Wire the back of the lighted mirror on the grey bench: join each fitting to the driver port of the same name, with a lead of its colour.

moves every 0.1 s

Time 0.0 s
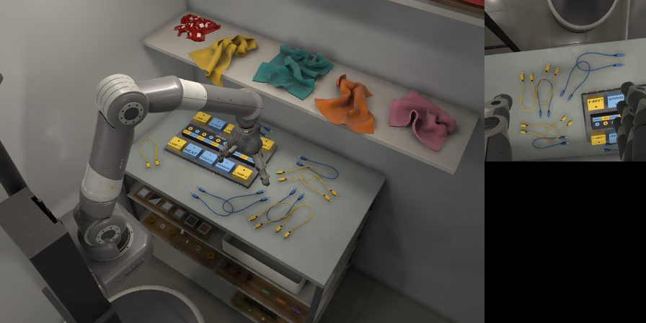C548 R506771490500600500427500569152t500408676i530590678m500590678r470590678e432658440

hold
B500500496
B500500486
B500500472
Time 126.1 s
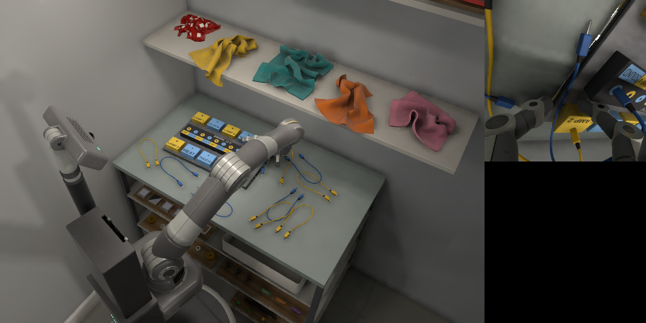C548 R534836565478588542404473506036t500469676i530625657m500528678r470625657e493745461

R497498497493517495500
R494497496490524494500
R495498496489527494500
R497500497491523495500
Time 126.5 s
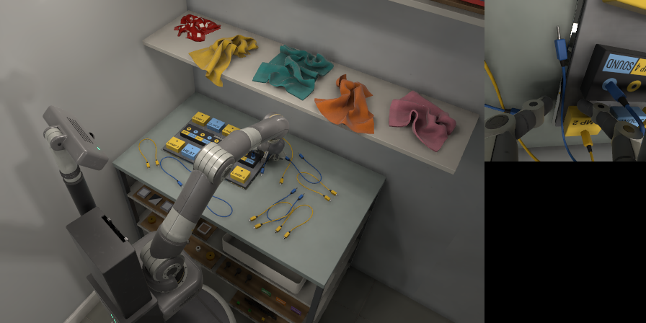C548 R532836564499594533411484543036t500469676i530625657m500528678r470625657e481738464

R497502498493515497500
R499502499496507499500
R500500500
hold
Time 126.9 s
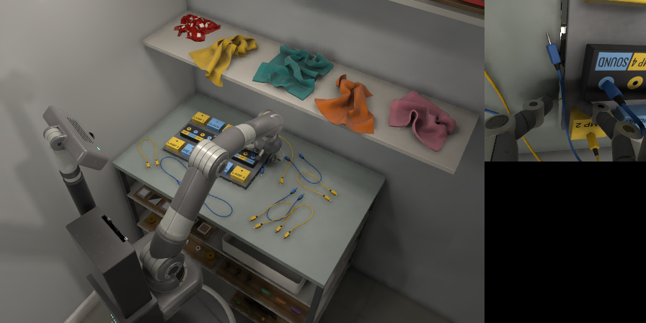C548 R532836563503596528415487552036t500469676i530625657m500528678r470625657e477737467

hold
Rt500508500m500496501
Rt500511498m500492498
Rt500512498m500492498
Rt500512497m500492497
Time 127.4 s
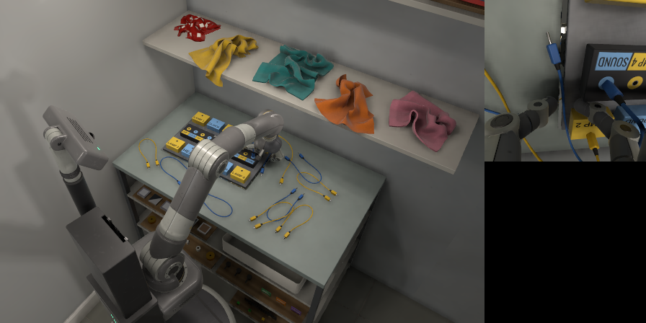C548 R532836563503596528415487552024t500476676i530625657m500523678r470625657e477737467

Rt500511497m500492497
Rt500510497m500492497
Rt500510497m500492497
Rt500509498m500493498
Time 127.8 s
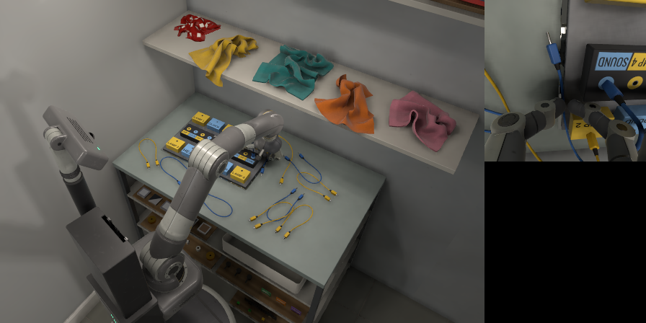C548 R532836563503596528415487552003t500488672i530625657m500514674r470625657e477737467

Rt500509498m500494498
Rt500508498m500494498
Rm500493498
hold
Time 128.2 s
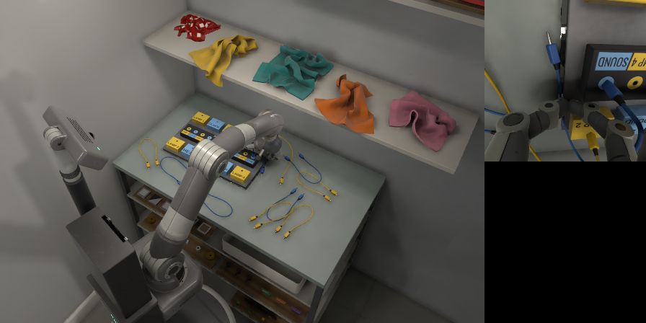C548 R532836563503596528415487552000t500494672i530625657m500513674r470625657e477737467

R500500499501500500500
R502498495506498502500
R504496488512496504500
R504496478514495506500e507490468
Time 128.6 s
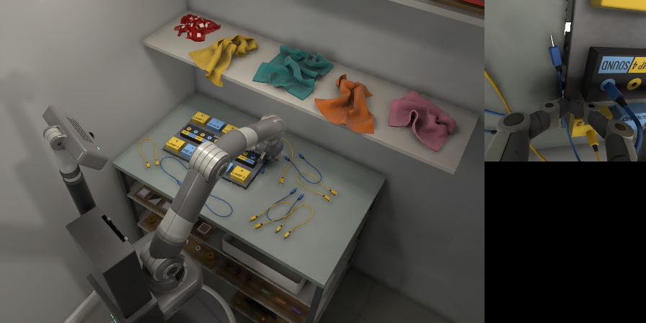C548 R532836562501594534415483549000t500494672i530625657m500513674r470625657e478735461

R501496472513495506500
R495499471507495504500
R490501472499495501500
R488503479494496499500
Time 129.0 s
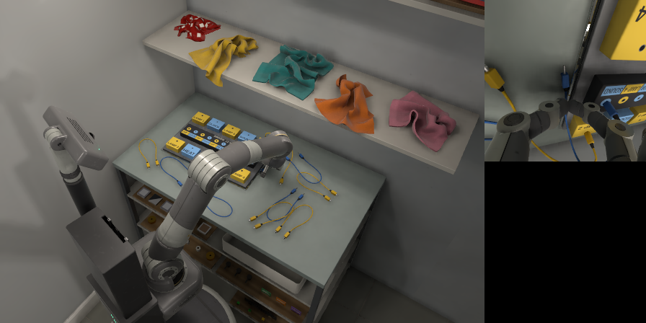C548 R530835549492589546412472539000t500494672i530625657m500513674r470625657e477731450

R490503485492498499500
R495502493
hold
R500501500499500500500
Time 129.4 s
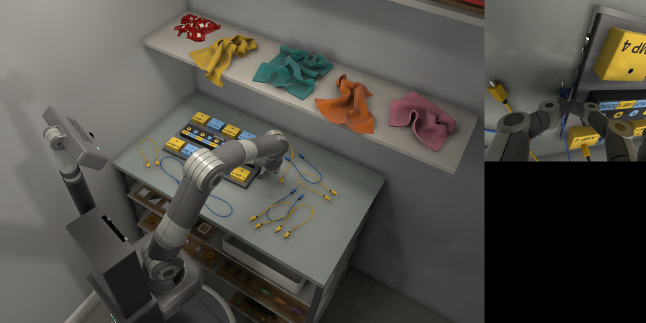C548 R527836545492592539411475539000t500494672i530625657m500513674r470625657e475730450

hold
R500500500
R500500500501500500500t500489500m500514500
R500501500503503500500t500474495m500522486
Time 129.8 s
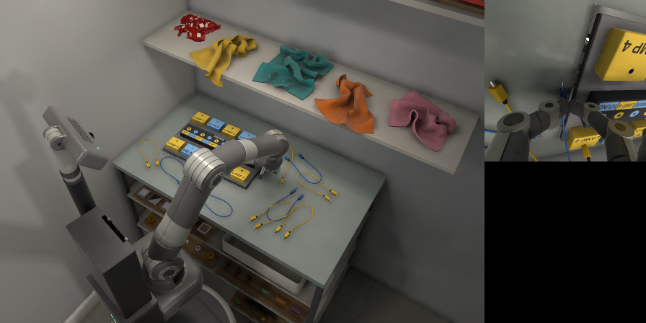C548 R527836545492592539411475539000t500493672i530625657m500514674r470625657e475730450

R500503501506506501500t500472488
R500503501508507501500t500477487m500510489
R500503501507507500500t500491490m500496497
R500501500504505500500m500487499
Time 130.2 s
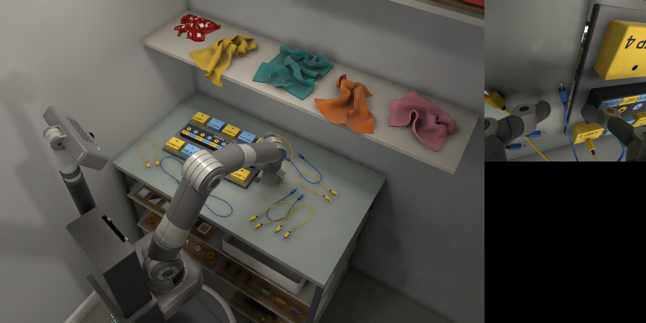C548 R528837545496587549416471545039t500468660i530625657m500531661r470625657e474728447

R499501500t500501498m500487499
R500503500t500504501m500494499
R500505501t500509501m500495500
R500505501t500501500m500499499
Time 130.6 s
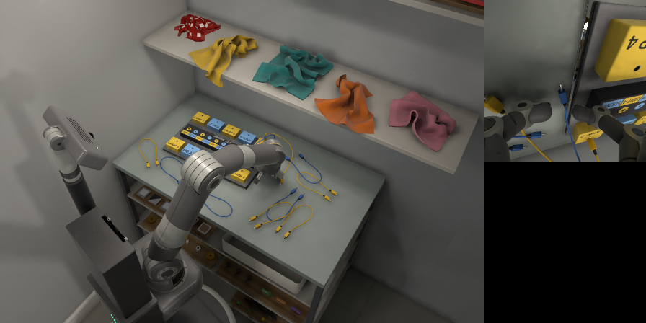C548 R528838546496587550417470546024t500472658i530625657m500519660r470625657e474729447

R500505500t500502499i500498502m500494498r500497503
Rt500504500i500499500m500499500r500499500
hold
R500500500t500506500i500501499r500501499
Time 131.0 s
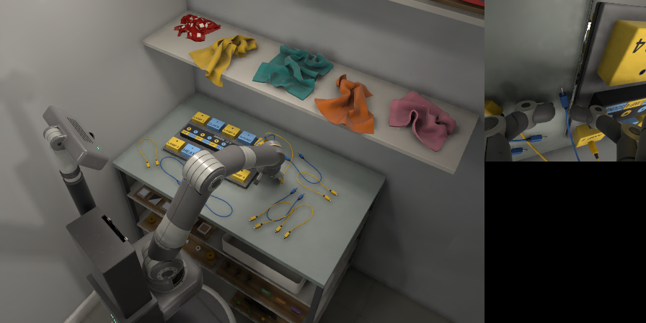C548 R528840546496587550416470546017t500475658i530621660m500516659r470621660e475729447

Rt500505500
Rt500502499i500504496m500497499r500504497
R499503500t500504497i500499501m500492496r500499501
R500505500t500506496i500494505m500489494r500494505
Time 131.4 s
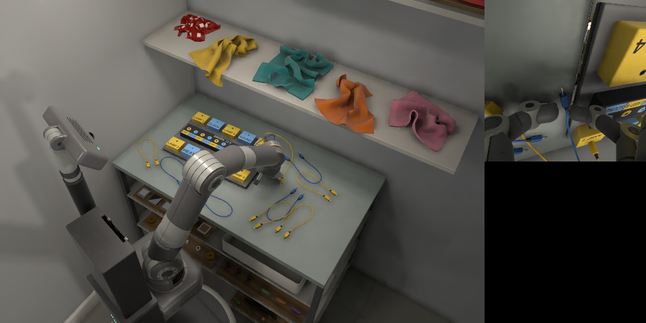C548 R528840546496587550416470546013t500479658i530621660m500515659r470623659e475729447

R500505501t500501501i500505496m500503502r500502498
R500505500t500500502i500505495
R500504500m500508504
R499504500i500503497m500506502
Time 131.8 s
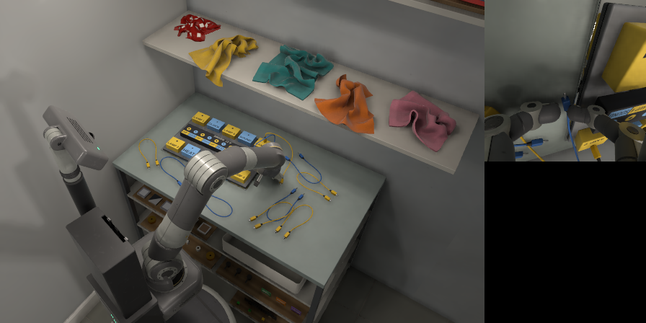C548 R528842546496587550416470546008t500482657i530623659m500513658r470623658e476730447

Rm500505502
Rm500505503
Rm500506503
Rt500499501
Rm500507504
R500503500500499499500
R501503499t500498501m500508504
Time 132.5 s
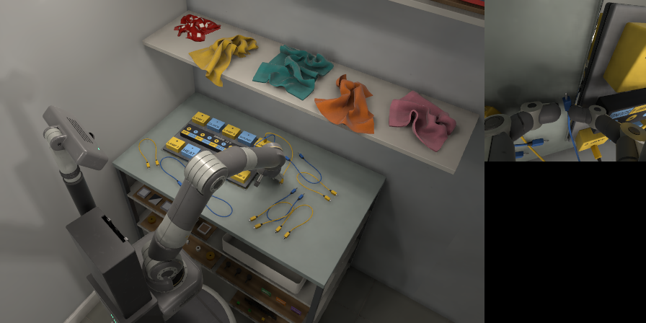C548 R528842545497587550416470546010t500482658i530625657m500515659r470625657e476730447

R502503498500500499500m500507504
R502503498m500506504
R502503499
hold
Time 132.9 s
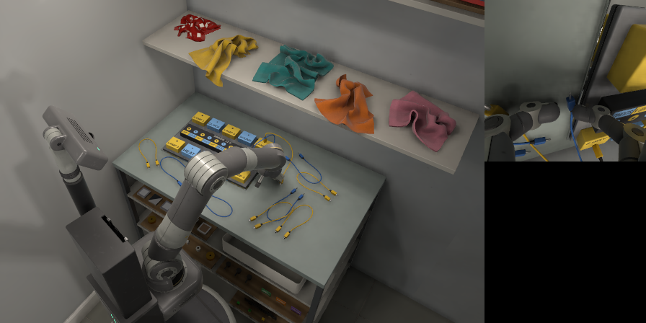C548 R529842545497587550416471546016t500481658i530625657m500520660r470625657e476730447

Rt500501500m500502503
Rm500501503
hold
Rm500500503
hold
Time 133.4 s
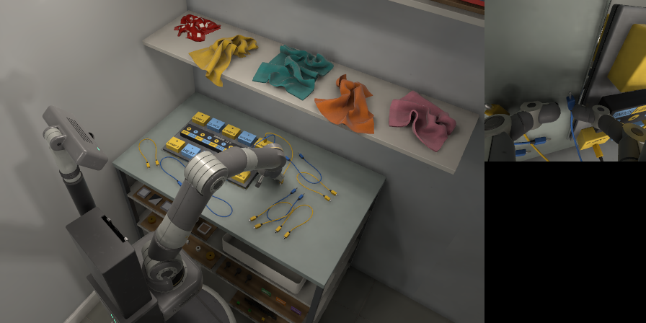C548 R529842545497586550416471546014t500481658i530625657m500519661r470625657e476730447

R501503499m500500502
R503504498m500500502
R505504498m500499502
R506504497m500498501
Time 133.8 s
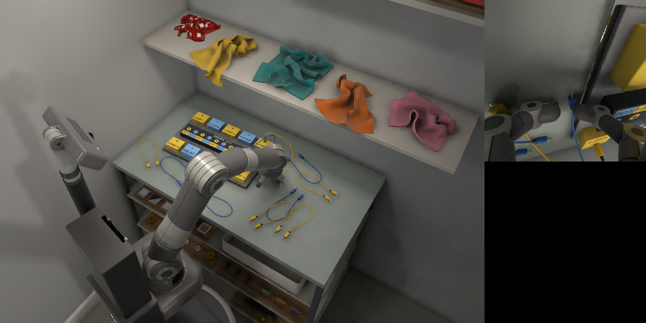C548 R530842544497586550416471545016t500481658i530625657m500521662r470625657e477730447

R506504497m500496500
R505504497
Rm500495500
R502504498m500495500
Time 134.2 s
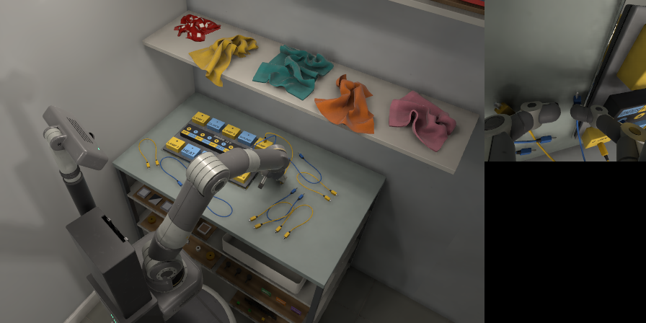C548 R532842543497586550416471546011t500482658i530625657m500516661r470625657e477730446

Rm500498500
Rt500499500
hold
Rt500498500m500501500
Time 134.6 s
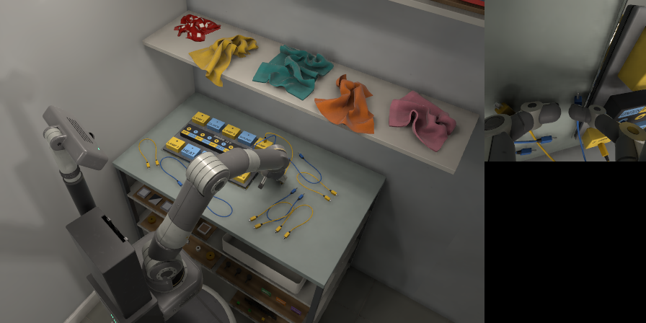C548 R532842543498587550416471546010t500482658i530625657m500515660r470625657e477730446

R499501500
R499497500499500500500
R498492501498499500500m500502500
R495488503496495499500
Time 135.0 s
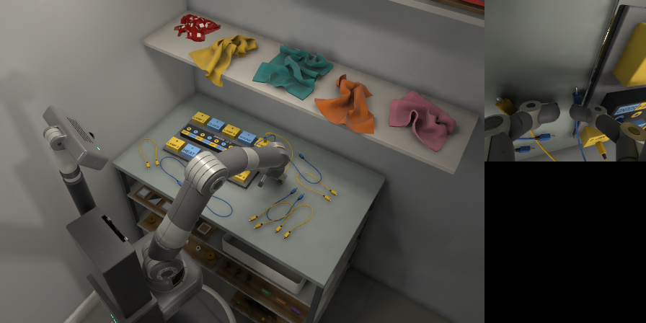C548 R531840543497588548415473545012t500481658i530625657m500516660r470625657e476730447

R491488505494492498500
R491491505493492497500t500501500
R493495504494494498500
R496497502497497499500
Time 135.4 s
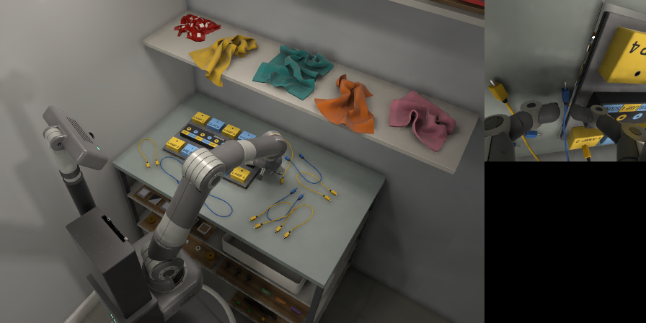C548 R528837545495592540410479538013t500481658i530625657m500517660r470625657e474729450

hold
hold
hold
Rt500504504m500496501
hold
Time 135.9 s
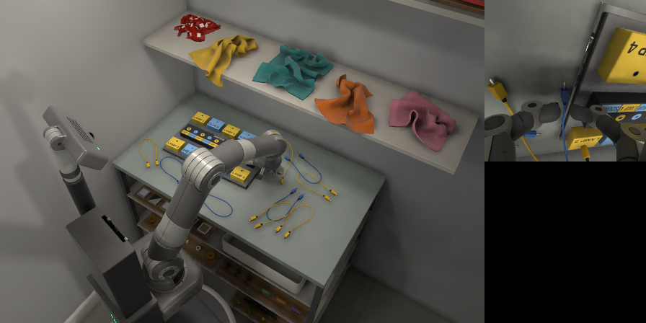C548 R528836545495592539410479538009t500483660i530625657m500515661r470625657e474729450

Rt500504504
Rt500504504m500496501
Rt500504504
Rt500504504m500496501
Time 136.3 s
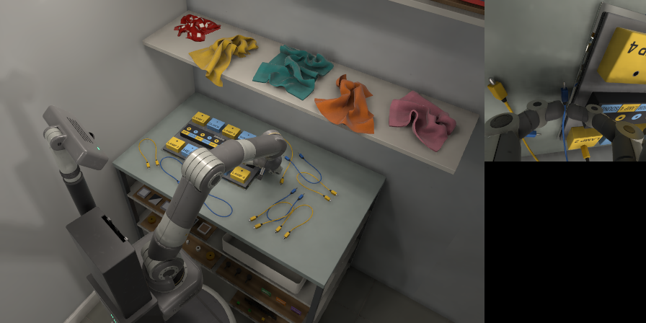C548 R528836545495592539410479538001t500487665i530625657m500511662r470625657e474729450

Rt500505502m500496501
Rt500506501
Rt500507500m500496501
Rt500508499m500496501
